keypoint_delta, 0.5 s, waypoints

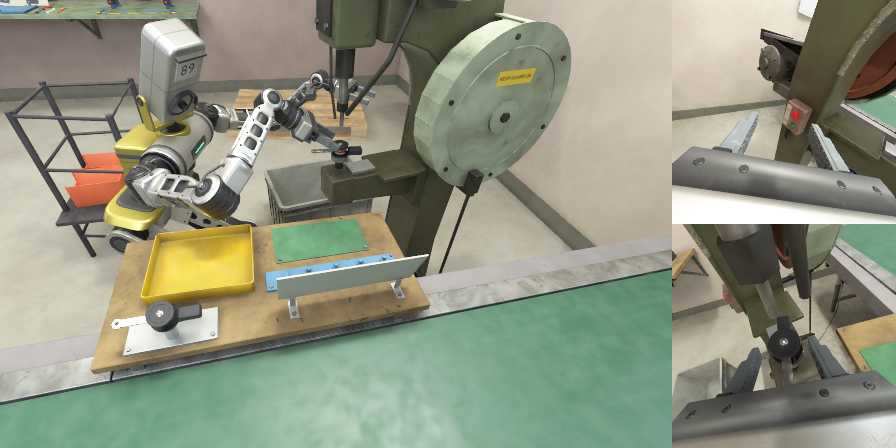R 11 466 911, 82 55 15, 19 0 -98, 64. L 145 479 1290, 91 17 -38, -38 0 -92, 70. Base. Camera 1426, 3 65 76, 100 -4 0

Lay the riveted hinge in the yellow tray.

R519514503501499501501499501 L500500500 B500500500
